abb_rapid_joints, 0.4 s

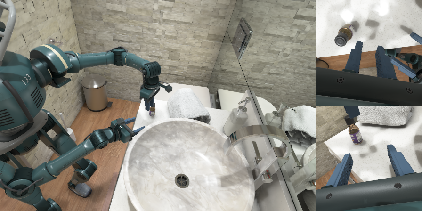R joints 35 -12 -57 79 -138 34 -18, 432 300 920, 28 92 -26, 96 -30 -1, 64. L joints 67 68 -53 100 -96 106 -151, 441 389 976, 1 0 -100, 0 -100 0, 26. Torso joints 367. Camera 749 -205 1608, -29 67 -68, 87 48 9
T_ROB_R: MoveAbsJ [35.0,-12.2,-57.1,78.9,-137.6,33.8,-17.9], vmax, fine, tool0;
T_ROB_R: g_MoveTo 63.8;
T_ROB_L: MoveAbsJ [66.8,67.7,-53.1,100.1,-96.4,106.0,-151.2], vmax, fine, tool0;
T_ROB_L: g_MoveTo 25.5;
Set_torso [366.7];

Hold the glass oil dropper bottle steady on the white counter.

T_ROB_L: MoveAbsJ [64.6,73.5,-52.3,96.1,-95.9,103.3,-160.7], vmax, fine, tool0;
T_ROB_L: g_MoveTo 52.5;
